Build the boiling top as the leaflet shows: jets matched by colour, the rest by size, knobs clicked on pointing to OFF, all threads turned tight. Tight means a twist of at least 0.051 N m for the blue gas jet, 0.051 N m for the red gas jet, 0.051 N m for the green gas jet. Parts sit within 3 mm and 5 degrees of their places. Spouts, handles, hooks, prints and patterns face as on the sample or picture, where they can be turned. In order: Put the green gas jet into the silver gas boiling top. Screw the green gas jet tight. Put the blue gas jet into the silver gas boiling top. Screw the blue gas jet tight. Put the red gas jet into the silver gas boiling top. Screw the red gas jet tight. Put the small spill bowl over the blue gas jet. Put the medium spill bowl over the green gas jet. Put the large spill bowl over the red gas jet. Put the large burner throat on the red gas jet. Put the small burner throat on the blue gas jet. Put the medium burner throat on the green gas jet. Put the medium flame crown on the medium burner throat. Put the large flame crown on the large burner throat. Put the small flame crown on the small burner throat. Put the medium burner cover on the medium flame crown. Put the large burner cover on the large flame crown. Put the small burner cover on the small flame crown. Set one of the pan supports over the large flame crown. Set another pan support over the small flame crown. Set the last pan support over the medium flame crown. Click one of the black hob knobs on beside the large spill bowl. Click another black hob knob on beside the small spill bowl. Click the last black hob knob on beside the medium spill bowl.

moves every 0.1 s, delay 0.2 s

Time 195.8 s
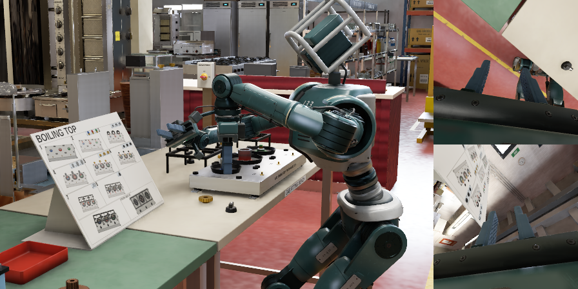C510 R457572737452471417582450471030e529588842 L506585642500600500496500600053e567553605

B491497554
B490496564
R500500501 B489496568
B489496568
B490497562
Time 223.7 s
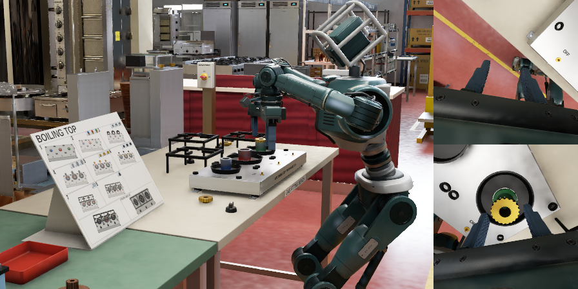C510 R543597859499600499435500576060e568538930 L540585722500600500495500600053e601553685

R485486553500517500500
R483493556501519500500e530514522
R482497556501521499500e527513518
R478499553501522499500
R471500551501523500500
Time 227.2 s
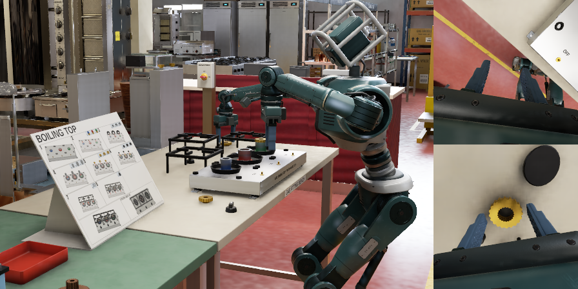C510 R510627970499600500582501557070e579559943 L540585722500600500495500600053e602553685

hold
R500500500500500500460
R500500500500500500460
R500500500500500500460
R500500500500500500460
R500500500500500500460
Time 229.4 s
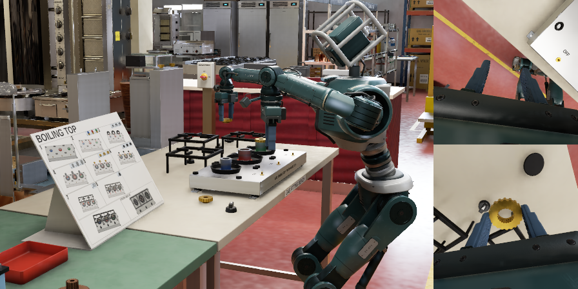C510 R511596959498600500563501577052e584551944 L540585722500600500495500600053e601553685

R504501442499484500500
R505501442499483500500
R506501441499483500500
R506500440499482500500
R506500441499482500500
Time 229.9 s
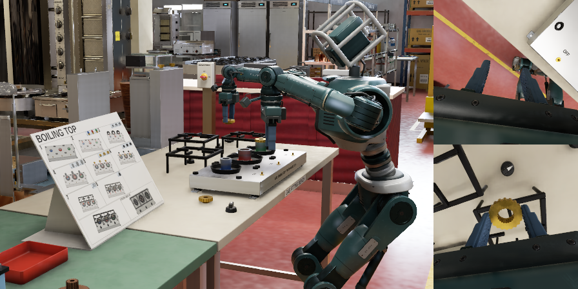C510 R513596932499600500540500592052e587550945 L540585722500600500495500600053e601553685

R506501441500481500500e488491493
R506501441500481500500e484488490
R506500441499481500500e481488488
R506499441499482499500
R506500442500482500500
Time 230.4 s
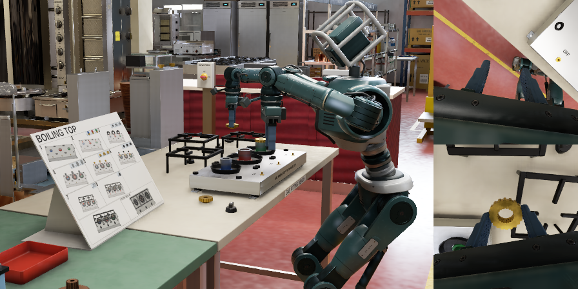C510 R517596901498600500507500600052e581546941 L540585722500600500495500600053e601553685

R506500441500481500500
R505500442499482500500e473487476
R505500442499482500500e472486472
R505499442500483500500
R506499441500483500500
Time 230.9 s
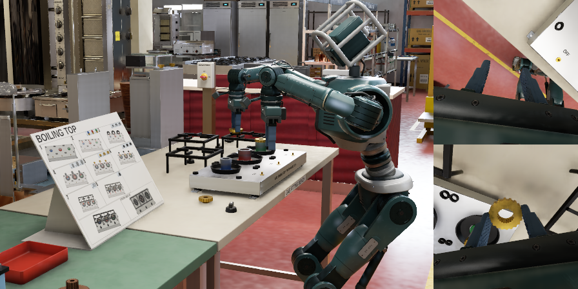C510 R520596871498600500474500597052e567540930 L540585722500600500495500600053e602553685

R506500442500484500500
R505500443499485500500
R505499442499486500500e476492456
R506499443500487500500e479492454
R505499445500488500500e482494454
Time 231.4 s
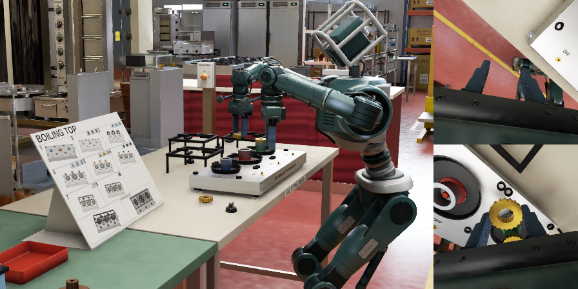C510 R523596837499600500446500584052e552535909 L540585722500600500495500600053e601553685

R505501450500489500500
R504505462500492500500
R503510474499494501500
R501508487
R500503496500499500500
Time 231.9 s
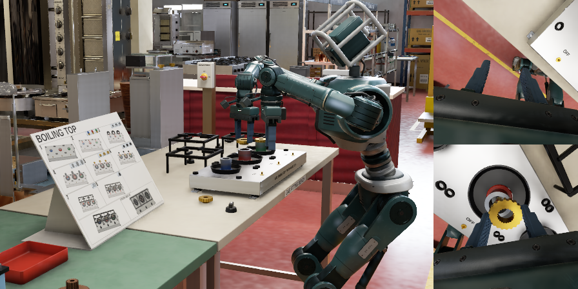C510 R525599817499600500434499575052e545535889 L540585722500600500495500600053e602553685

hold
hold
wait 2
R501500500
R502502500499500499500
R502504500
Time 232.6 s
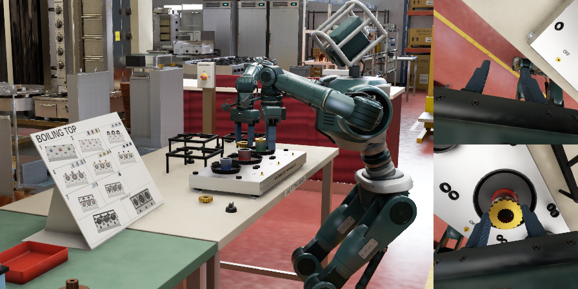C510 R525599816499600500433499574052e544535888 L540585722500600500495500600053e602553685

R501505500
R500504500
R500504500
R500504500
R500505500
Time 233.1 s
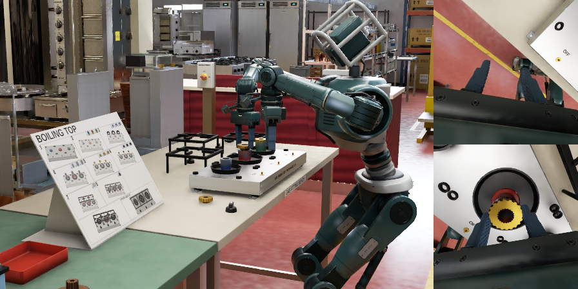C510 R526602816500600499433500574052e544537889 L540585722500600500495500600053e602553685

R500504500
R500504500
R500504500
R500500500
hold
hold
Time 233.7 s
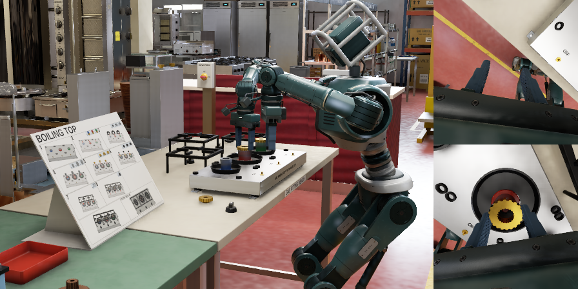C510 R525603816500600499433500574052e544538889 L540585722500600500495500600053e602553685

hold
hold
hold
R500500500500500500513
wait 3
R500498500 L498500500500500500505
R500487500 L488500501500499500500
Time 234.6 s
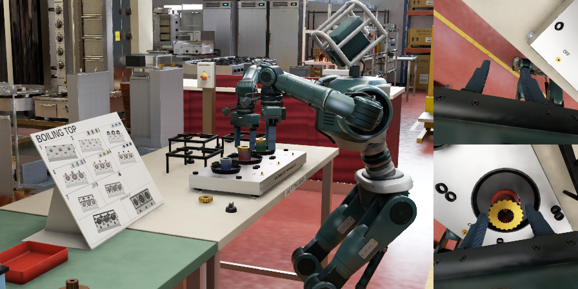C510 R525603816499600499433500574065e544538889 L540585722500600500495500600053e602553685

R500474504500502500500 L475500503500498500500
R501466518500505500500 L461500505500496500500
R502467534500508500500 L453500506500495500500
R502474547500511500500 L449501507500494500500
R503482553500512499500 L447503507500494500500
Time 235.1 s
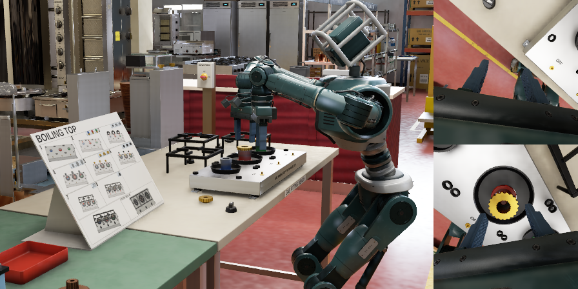C510 R526591823499600499438500578065e547532896 L525585724500600500490500599058e589551690

R503490556500513499500 L448508506500493501500
R503494557501514499500e527502545 L451515506499493501500e465497526
R503497557501514500500e529504543 L457526505499493500500
R503498556501514500500e530509541 L464536504500493500500
R503500557501514499500e531513539 L473545502500493501500
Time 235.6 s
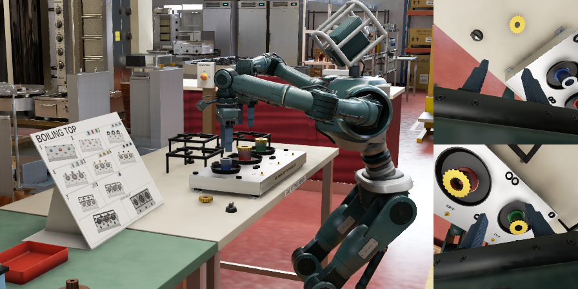C510 R527585849500600499456501590065e561533920 L502589727500600500479500598058e569549704

R503500557501514499500e533514536 L481549501500494501500
R503499557501514500500 L489547501500495501500
R503500557501513500500 L494542501500495501500
R503500556500512500500 L497531500
R503500552500510500500 L499521500500498500500
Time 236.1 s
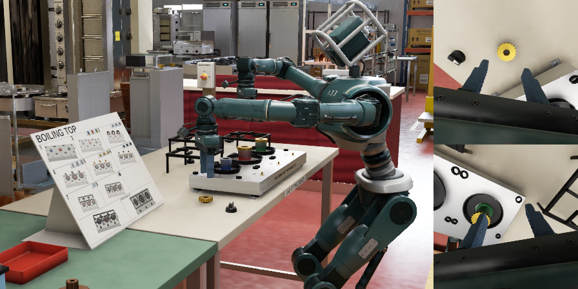C510 R529585879500600500480500598065e578541939 L491612729500600500469500595058e563559709

R502500543501507500500 L500510500
R501500532501505499500
R500500517 L500500499
R500500506
hold
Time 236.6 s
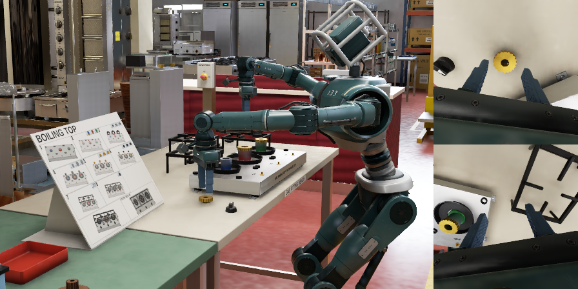C510 R530585902500600499495501600065e589548945 L490620729500600500466500594058e563561709

hold
L500507500
L500513500500501500500
L500515500
L500512500
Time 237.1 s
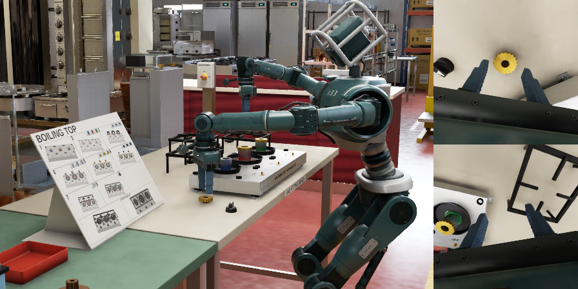C510 R530585902500600500494500600065e589548945 L490623729500600500467500594058e563562709

L500510500
L500508500
hold
hold
L500500500500500500460
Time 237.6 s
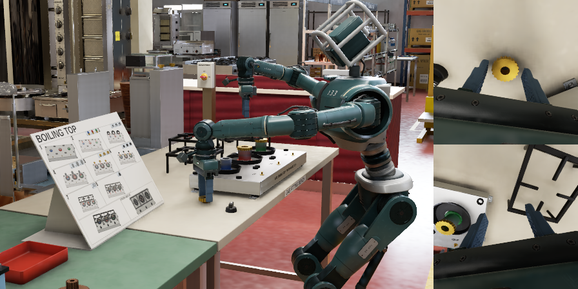C510 R530585902500600500494500600065e589548945 L490627729500600500467500594058e562564710

L500500500500500500460
L500500500500500500460
L500500500500500500460
L500500500500500500490
L500500500500500500490
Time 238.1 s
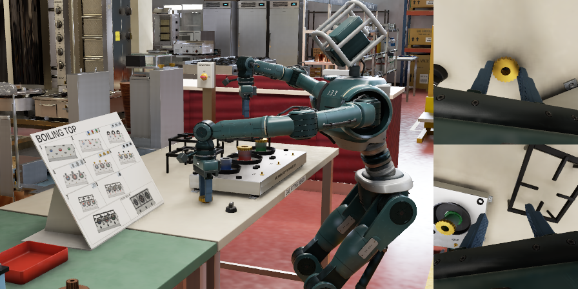C510 R530585902500600500494500600065e589548945 L490627729500600500467500594042e562564710

L500500500500500500490
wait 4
L500486500500502500500
L501470502500504500500
L502455506500508501500
L504450512500511500500
L507451522500514500500
L511457533500515500500
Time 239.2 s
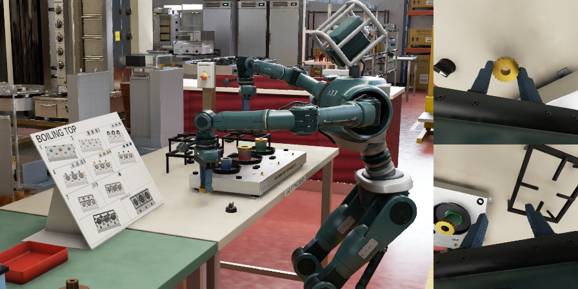C510 R530585902500600500494500600065e589548945 L491614730499600500475500597042e563558709

L514469542500516500500
L516479548500516500500
L517491551500516499500e494491510
L518497553500516499500
L517501552500514500500
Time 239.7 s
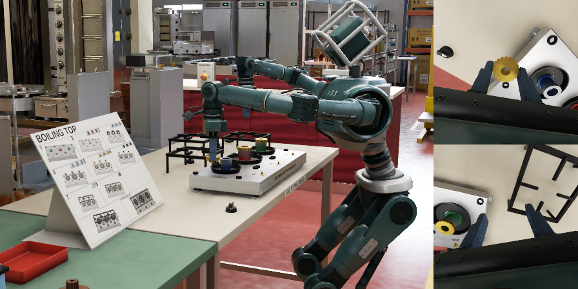C510 R530585902500600500494500600065e589548945 L499597753500600500506500600042e562551712

L516503550501512500500
L513506540501509500500
L510508528500506500500
L505506515500503500500
L502502505
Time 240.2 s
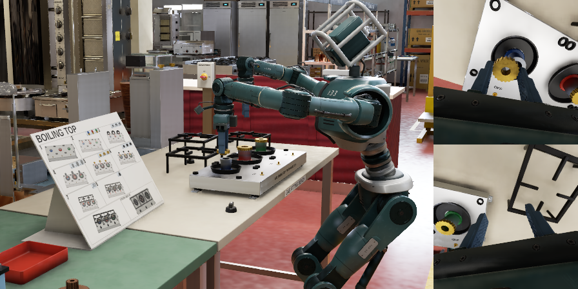C510 R530585902500600500494500600065e589548945 L506599774500600500524500597042e557551719

hold
hold
hold
L500502499
L501503498
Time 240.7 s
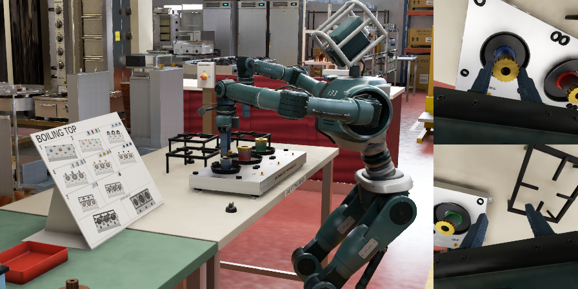C510 R530585902500600500494500600065e589548945 L507600777500600500526500597042e556551720

L501505498
L501505499
L500505500
L500504500
L500504500
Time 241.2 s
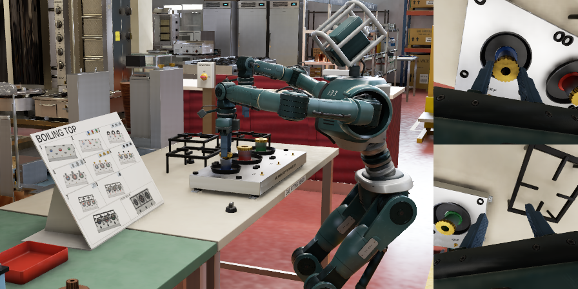C510 R530585902500600500494500600065e589548945 L507602776500600500526500597042e556552719

L500505500
L500505500
L500504500
L500500500
hold
hold
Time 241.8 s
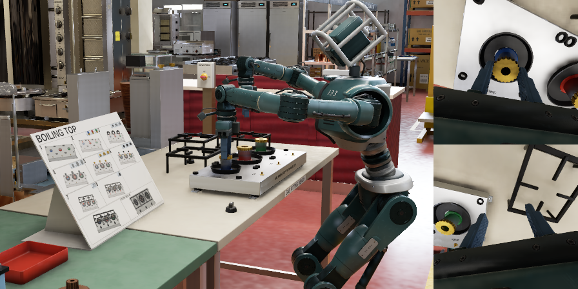C510 R530585902500600500494500600065e589548945 L507604776500600500526500597042e556553719

hold
hold
hold
L500500500500500500513
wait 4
R495500508500502500500 L501490500
R489500519501504501500 L501476499500499500500
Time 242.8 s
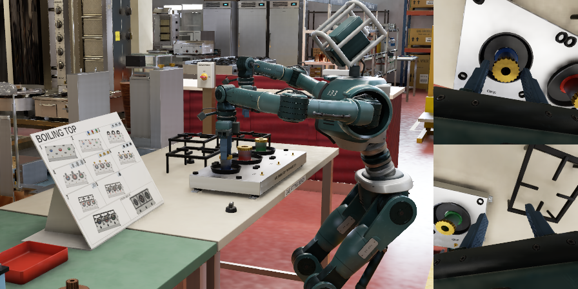C510 R530585902500600500494500600065e589548945 L507604776500600500526500597055e556553719

R483500533502508501500 L506465490500497500500
R480500543503510502500 L514462477500495500500
R480500548503512502500 L522468464500494500500
R481500550503513503500 L527478456500492500500
R483500552504515504500 L530488452500491499500
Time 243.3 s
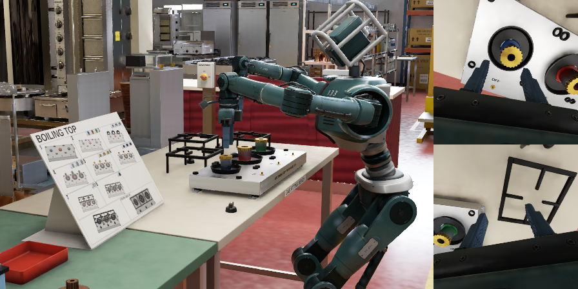C510 R523585917498600503507498600065e589550946 L511590770499600500521500598055e562547712

R486500553504515504500 L530495450500491499500
R489501554504515504500e503499501 L530498450500492499500
R491501554503516504500 L531500450499491499500
R493502554503516505500 L531500451499492500500
R496506554504516505500 L530500452500493500500
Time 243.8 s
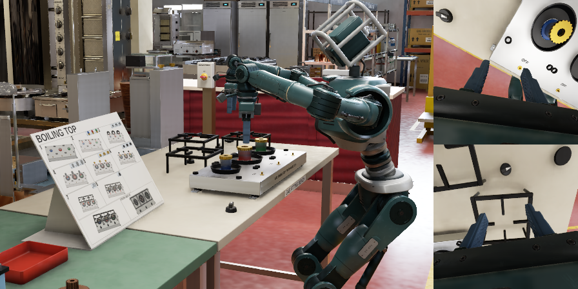C510 R515585945494599509533494594065e590550946 L526585744500600501506499600055e583550694

R498510554504517505500 L525500459500494499500
R499515552503517506500 L520500468500496499500
R500523549503516506500 L511500481
R502530545503516506500 L505500492499499500500
R502537537503515506500
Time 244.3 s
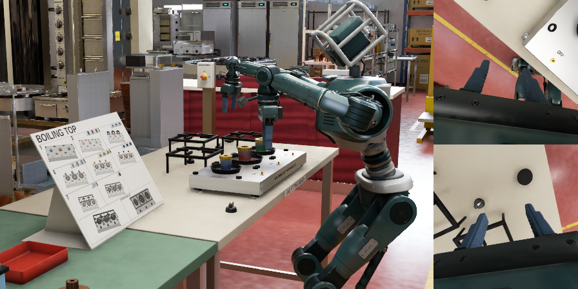C510 R513590972489598516560494580065e591553947 L539585723500600501495499600055e601554685

R502544529502514506500
R503545519502512505500
R504542511501510505500
R503533504501507504500
R502523501501504502500
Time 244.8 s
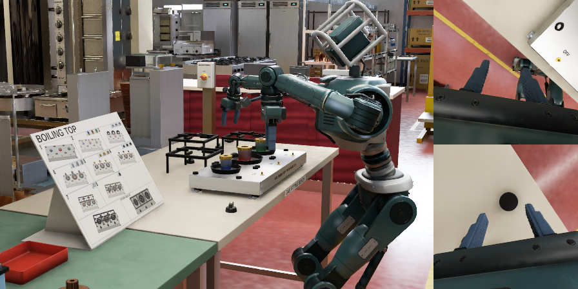C510 R515611988485596523579498562065e594559948 L540585722500600500495500600055e601554685

R501513500500502501500
hold
hold
hold
hold
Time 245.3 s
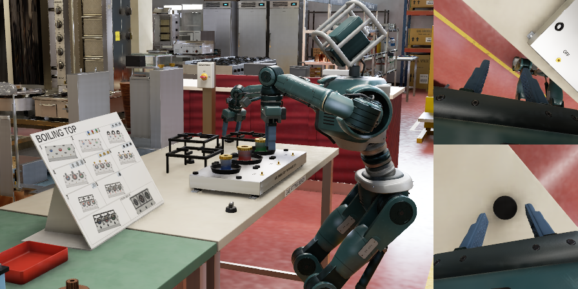C510 R516620989483596524582500557065e595560949 L540585722500600500495500600055e601554685

R498507501500500501500
R496513503
R497513504e494498498 Le501500500
R498509503
R499507501
R499507501
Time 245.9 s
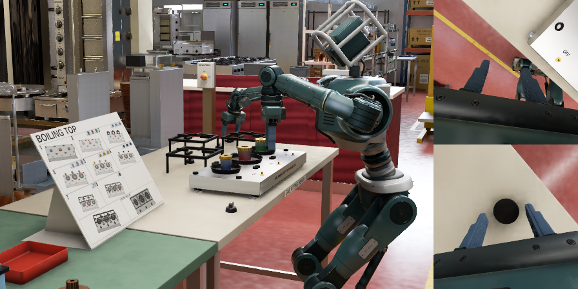C510 R515624990483596524582501557065e592560948 L540585722500600500495500600055e601554685

R500505501
hold
hold
R500499500500500500460
R500499500500500500460
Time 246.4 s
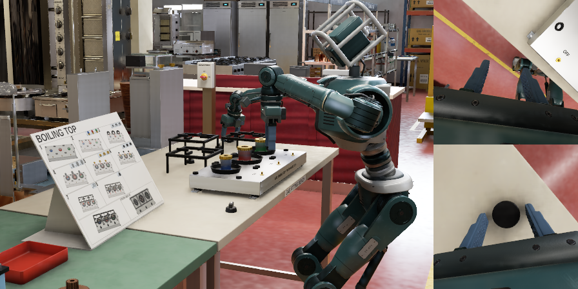C510 R514627990483596524582501557065e592560948 L540585722500600500495500600055e601554685

R500500500500500500460
R500500500500500500460
R500500500500500500490
R500500500500500500490
R500500500500500500490
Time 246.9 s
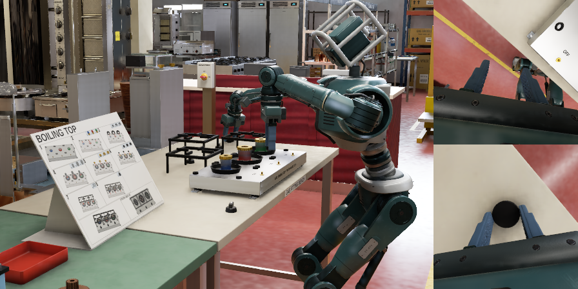C510 R514626990483596524582501557045e592560948 L540585722500600500495500600055e601554685

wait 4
R498485499500499500500
R496470496500497500500
R492458486500494499500 L500500500
R489455475499492498500
R485459463499491498500
R485467455499491498500
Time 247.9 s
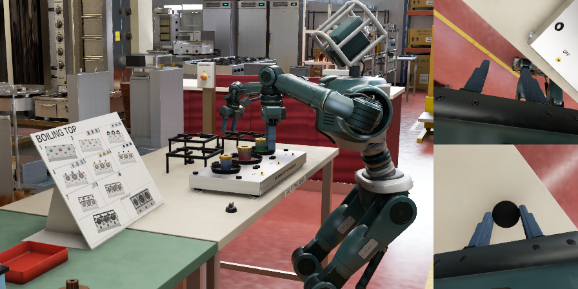C510 R511609983482596522576500564045e592558948 L540585722500600500495500600055e601554685

R486475450499490498500
R488479447499489498500e495491497
R491484444499489499500e496492498
R494486443499489499500e495491497
R498489442498488498500
